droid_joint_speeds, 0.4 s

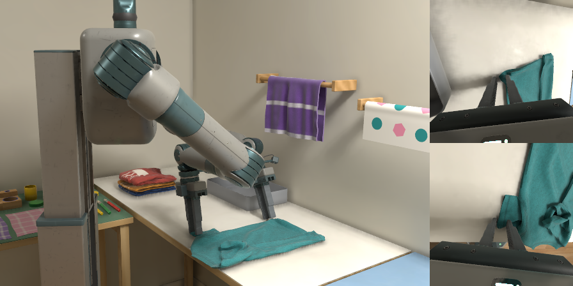R joints 49 -18 -111 94 51 -100 90, 249 183 19, 10 -18 -98, 48 -85 21, 29. L joints 21 54 -46 104 63 -58 64, 521 301 23, 21 -36 -91, 44 -79 42, 25. Torso joints 819. Base. Camera 193 -1339 631, 8 98 -20, 100 -8 1

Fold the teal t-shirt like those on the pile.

[0.00, 0.01, 0.00, -0.01, 0.00, 0.01, -0.01, 0.82, 0.00, -0.02, 0.00, -0.04, 0.03, 0.02, -0.03, 0.84, 0.000, 0.000, 0.000, 0.000]
